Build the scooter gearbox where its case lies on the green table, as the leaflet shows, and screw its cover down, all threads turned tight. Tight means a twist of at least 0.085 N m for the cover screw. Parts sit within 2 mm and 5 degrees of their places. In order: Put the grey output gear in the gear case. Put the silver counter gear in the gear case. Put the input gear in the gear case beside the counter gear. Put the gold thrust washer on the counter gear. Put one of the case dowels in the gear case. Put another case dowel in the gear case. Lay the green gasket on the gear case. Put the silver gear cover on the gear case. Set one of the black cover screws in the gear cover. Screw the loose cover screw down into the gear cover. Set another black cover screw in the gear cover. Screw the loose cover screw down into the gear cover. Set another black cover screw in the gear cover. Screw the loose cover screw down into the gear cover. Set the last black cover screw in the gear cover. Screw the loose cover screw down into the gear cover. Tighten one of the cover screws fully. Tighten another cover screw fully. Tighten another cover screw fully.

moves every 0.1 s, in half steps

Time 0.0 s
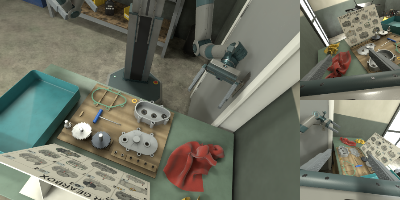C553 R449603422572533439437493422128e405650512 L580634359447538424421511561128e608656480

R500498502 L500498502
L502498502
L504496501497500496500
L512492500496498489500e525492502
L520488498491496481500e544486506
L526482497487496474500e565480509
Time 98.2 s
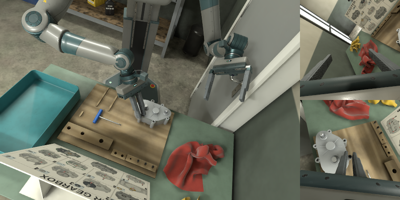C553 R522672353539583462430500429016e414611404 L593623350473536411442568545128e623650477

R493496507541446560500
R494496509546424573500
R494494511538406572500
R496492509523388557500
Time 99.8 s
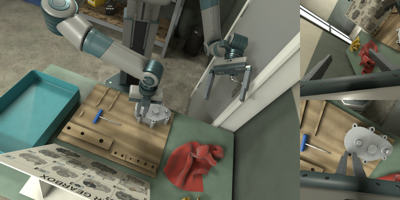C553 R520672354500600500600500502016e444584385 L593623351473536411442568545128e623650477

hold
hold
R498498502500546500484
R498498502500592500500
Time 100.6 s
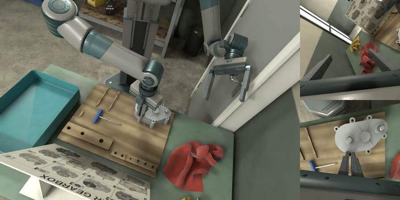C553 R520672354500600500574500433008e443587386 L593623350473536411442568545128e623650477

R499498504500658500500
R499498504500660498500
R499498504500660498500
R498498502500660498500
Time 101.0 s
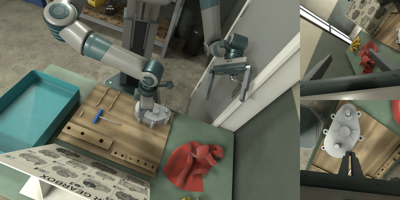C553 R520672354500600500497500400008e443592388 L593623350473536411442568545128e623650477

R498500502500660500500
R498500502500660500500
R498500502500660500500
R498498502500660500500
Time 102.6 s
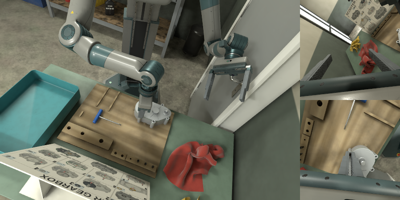C553 R520672354500600500505500600008e448614398 L593623351473536411442568545128e623650477

hold
hold
R499498504500452500510
R499498504500402500507
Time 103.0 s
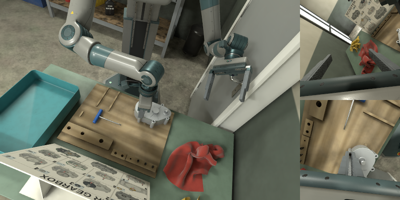C553 R520672354500600500503500600018e447614398 L593623350473536411442568545128e623650477

R496498501500362500500
R496498501500346500500
R498498500502344500500
R498498502500342500500
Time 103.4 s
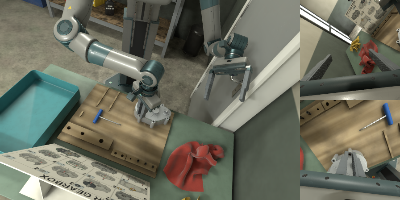C553 R520672354500600500439500580015e445607394 L593623351473536411442568545128e623650477

R498498502500342500500
R496498503500340500500
R498496500500340500500
R498498502502340500500
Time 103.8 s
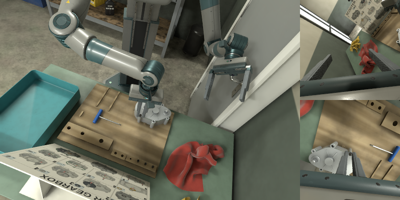C553 R520672354499600500400499494015e444601391 L593623351473536411442568545128e623650477

R498496502502342498500
R498498502502342500500
R496498503500342500500
R498498500500342500500
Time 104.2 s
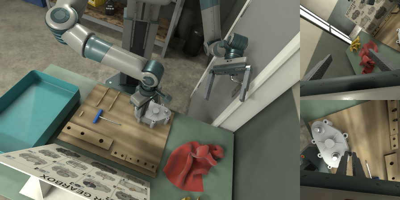C553 R520672354499600500440500420015e443595389 L593623350473536411442568545128e623650477

R498498500500342500500
R498496500502340500500
R498498502502340500500
R498498502502340500500
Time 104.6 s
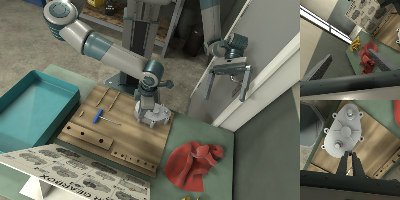C553 R520672354499600500512500401015e443590387 L593623350473536411442568545128e623650477

R498498502500342498500
R498498502500342500500
R498496502500342500500
R498496502500342500500
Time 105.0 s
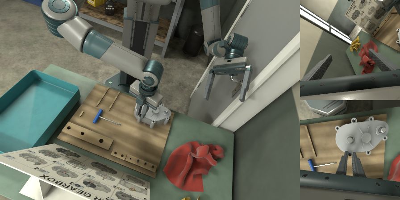C553 R520672354500600499589500455015e443586386 L593623350473536411442568545128e623650477

R498498502502342500500
R498498500500350500500
R496498503500388500500
R498498502
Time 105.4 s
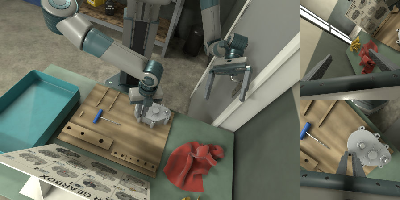C553 R520672354500600500594500534015e444583385 L593623350473536411442568545128e623650477

R498498502500474500500
hold
hold
hold
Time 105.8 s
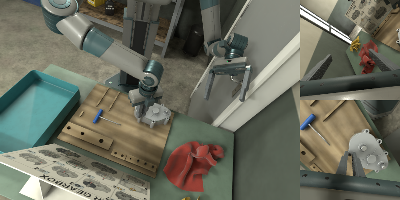C553 R520672354500600500590500544015e444582385 L593623350473536411442568545128e623650477

R498498502500548500485
R498498502500596500500
R498498502500638500500
R498498502500652500500
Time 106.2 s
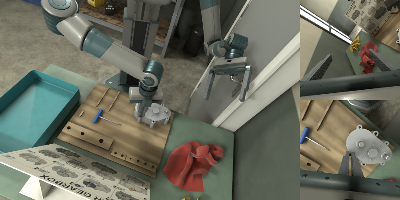C553 R520672354500600500600500507008e444584385 L593623350473536411442568545128e623650477

R498498502500658500500
R498498502500658500500e499530508
R498498502500660500500
R498498502500660500500
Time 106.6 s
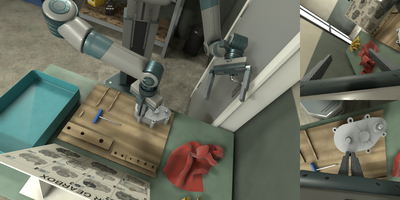C553 R520672354500600500570500429008e443588386 L593623350473536411442568545128e623650477

R498498502498660500500
R498498502498658500500
R498498502498658500500
R496498503500658500500
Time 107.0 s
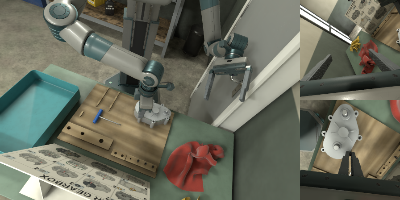C553 R520672354499600500491500400008e443592387 L593623350473536411442568545128e623650477

R496498503500660498500
R496498503500660500500
R497498505500658500500
R499498504500658500500
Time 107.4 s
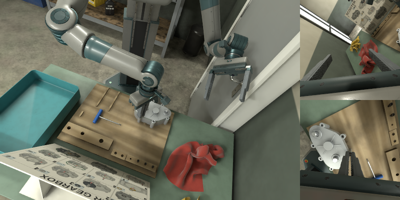C553 R520673354500600500418500443008e443597389 L593623350473536411442568545128e623650477

R499498504500658500500
R499498504500658500500e509542519
R499498504500660500500
R499498504500660500500
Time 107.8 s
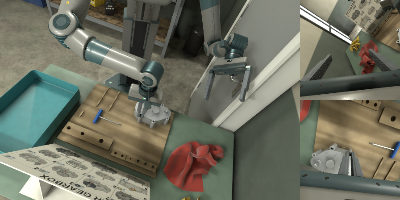C553 R520673354500600500403500526008e444603392 L593623350473536411442568545128e623650477

R499498504500660500500
R499498504500658500500
R499498504500658500500
R499498504500650500500
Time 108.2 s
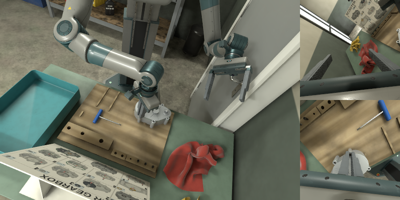C553 R520673354500600500458500591008e445609395 L593623350473536411442568545128e623650477

R499498504500610500500
R499498504500564500500
hold
hold
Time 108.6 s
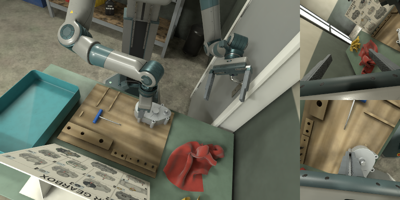C553 R520673354500600500505500600008e447613397 L593623350473536411442568545128e623650477

hold
hold
R498498502500450500510
R498498502500402500507
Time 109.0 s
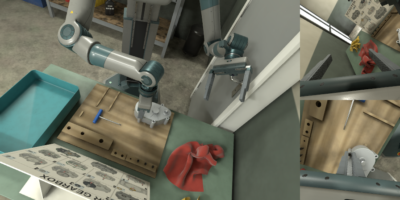C553 R520673354500600500503500600018e447613397 L593623350473536411442568545128e623650477

R498496500500360500500
R498496500500346500500
R498498502500342500500
R498498502500342500500
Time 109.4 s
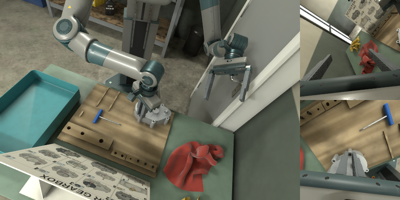C553 R520673354500600500431500572015e445606394 L593623350473536411442568545128e623650477

R498498502502342500500
R498498502502342500500
R498498502502340500500
R498496500500340498500
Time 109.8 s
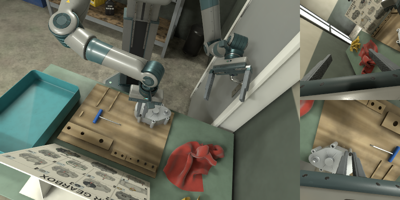C553 R520673354499600500400499494015e444600391 L593623350473536411442568545128e623650477

R496496503500340498500
R498496502500342498500
R498498502500342500500
R498498500500342500500
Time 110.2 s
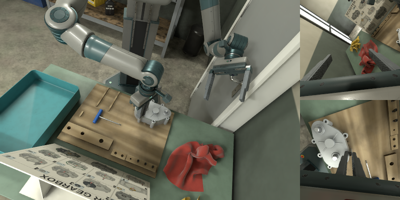C553 R520672354500600500441500419015e443594388 L593623350473536411442568545128e623650477

R498498500500340500500
R498498500502340500500
R498498502502340500500
R496498503500342500500
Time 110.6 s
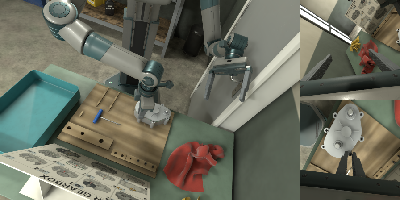C553 R520673354500600500524500403015e443590387 L593623350473536411442568545128e623650477

R498498502500342500500
R498498502500342500500
R498496502500340500500
R498498502500342500500
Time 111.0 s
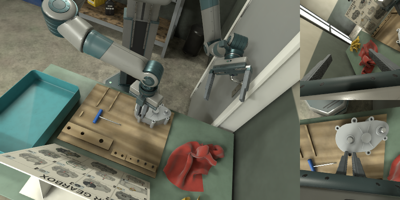C553 R520673354500600500590500456015e443586386 L593623350473536411442568545128e623650477

R498498502500344500500
R498498500500350500500
R498498502500388500500
R498496502500434500500
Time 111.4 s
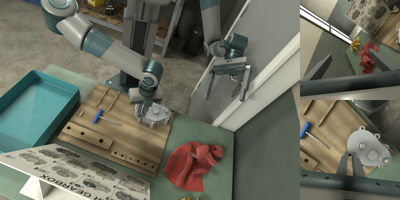C553 R520673354500600500596500527015e444583385 L593623350473536411442568545128e623650477

hold
hold
hold
hold
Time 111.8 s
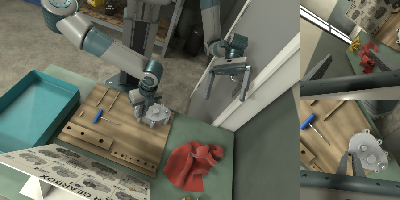C553 R520672354500600500589500545015e444582385 L593623350473536411442568545128e623650477

R498498502500546500485
R498500502500592500500
R498500502500632500500
R498500502500646500500
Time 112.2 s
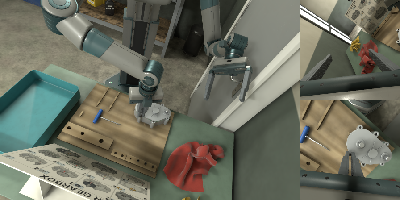C553 R520672354500600500600500510008e444583385 L593623350473536411442568545128e623650477

R498500502500652500500
R498500502500656500500
R498500502500658500500e498532511
R498500502500658498500
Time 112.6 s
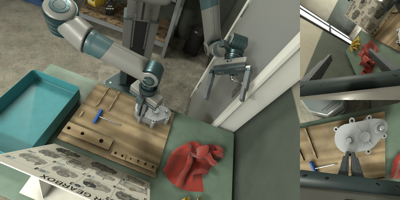C553 R520672354500600500580500441008e443587386 L593623350473536411442568545128e623650477

R496500503500660498500
R496500503500660500500
R496500503500660500500
R496500503500658500500
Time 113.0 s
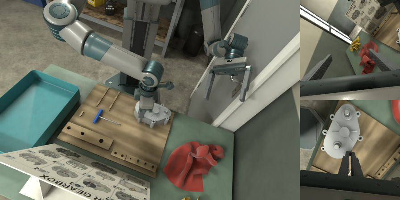C553 R520672354500600500495500400007e443592387 L593623350473536411442568545128e623650477

R496500503500658500500
R496500503500658500500
R496500503500660500500
R497500505500660500500
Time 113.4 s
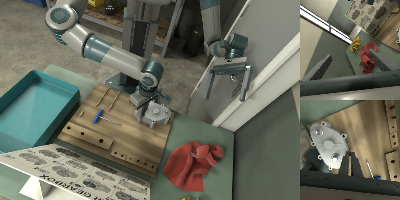C553 R520673354500600500421500439007e443596389 L593623350473536411442568545128e623650477

R497500505500660500500
R499500504500658500500
R499500504500658500500
R499500504500658500500
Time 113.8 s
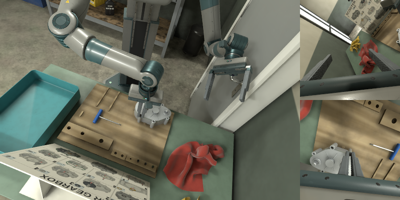C553 R520673354500600500402500522007e444602391 L593623350473536411442568545128e623650477

R499500504500660500500
R499500504500660500500
R499500504500660500500
R499500504500656500500
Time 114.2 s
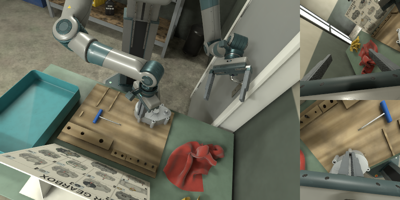C553 R520673354500600500454500589008e445608394 L593623350473536411442568545128e623650477

R499500504500620500500
R499500504500572500500
hold
hold
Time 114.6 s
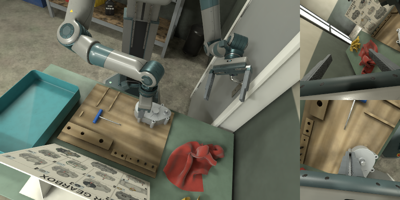C553 R520673354500600500505500600008e447612397 L593623350473536411442568545128e623650477

hold
hold
R498498502500500500500
hold
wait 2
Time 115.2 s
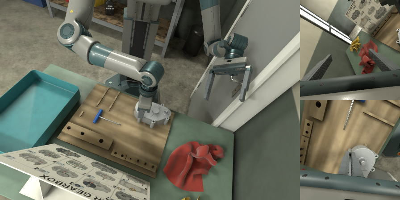C553 R520673354500600500507500600008e447612397 L593623350473536411442568545128e623650477

R498498502500452500510
R498498502500406500507
R498498502500366500500
R498498502502350500500
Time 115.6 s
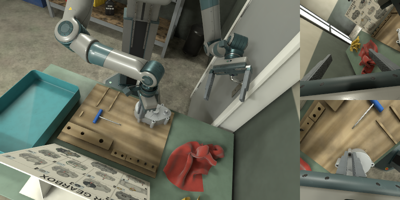C553 R520673354499600500459500591015e446609395 L593623351473536411442568545128e623650477

R498498502502344500500
R496498503502342500500
R498498500500340498500
R498498500500340498500
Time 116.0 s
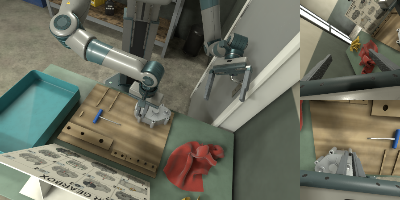C553 R520673354499600500404499528015e444603392 L593623350473536411442568545128e623650477

R498498502500340498500
R498498502500342500500
R498498502500342500500
R498498502500342500500
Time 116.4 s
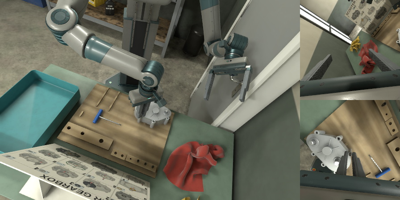C553 R520673354500600500417499445015e443597389 L593623350473536411442568545128e623650477

R498498502502342500500
R498496502502340500500
R496496503502340500500
R498496500500340500500
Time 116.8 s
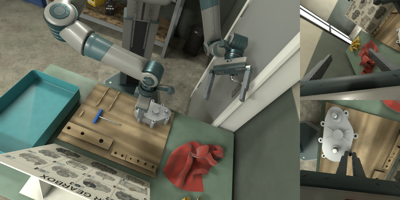C553 R520673354500600500489500401015e443592387 L593623350473536411442568545128e623650477

R498498502500342500500
R498498500500342498500
R498498502500342500500
R496498503500342500500
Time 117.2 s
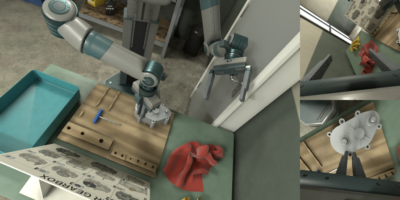C553 R520673354500600500569500427015e443587386 L593623350473536411442568545128e623650477

R498498502500342500500
R498498502502344500500
R498498500502346500500
R498498500500350500500
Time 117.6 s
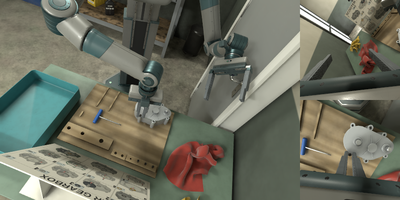C553 R520673354500600500600500494015e444584385 L593623350473536411442568545128e623650477

R498498502500382500500
R498496502500428500500
R498496502500468500500
hold
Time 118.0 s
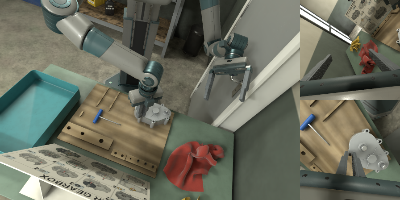C553 R520673354500600500590500544015e444582385 L593623350473536411442568545128e623650477

R498498502
hold
R498498502500514500485
R498498502500556500500
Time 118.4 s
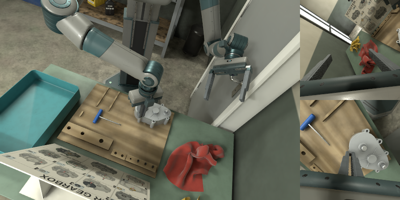C553 R520673354500600500591500542008e444582385 L593623350473536411442568545128e623650477

R498500502500600500500
R498500502500632500500
R498500502500646500500
R498500502500652500500
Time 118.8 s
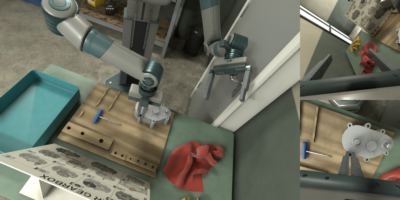C553 R520673354500600500597500475008e444584385 L593623351473536411442568545128e623650477

R498500502500656500500
R498500502500658500500
R496500503500658500500
R496500503500658500500
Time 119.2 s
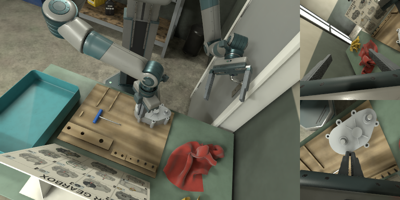C553 R520673354500600500544500410008e443588386 L593623350473536411442568545128e623650477

R496500503500658500500
R496500503500660500500
R496500503500660500500e502536512
R498500502500660500500
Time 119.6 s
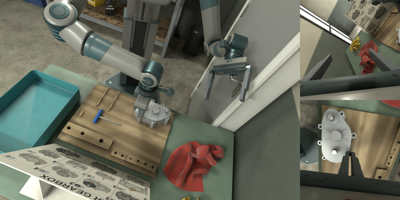C553 R520673354500600500469500405008e443592387 L593623350473536411442568545128e623650477

R498500502500660500500
R498500502500658500500
R496498503500658500500
R496500503500658500500
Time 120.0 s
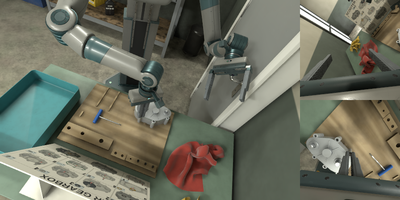C553 R520673354500600500404500472008e443597390 L593623350473536411442568545128e623650477

R496500503500660500500
R496500503500660500500
R498500502500660500500
R498500502500660500500
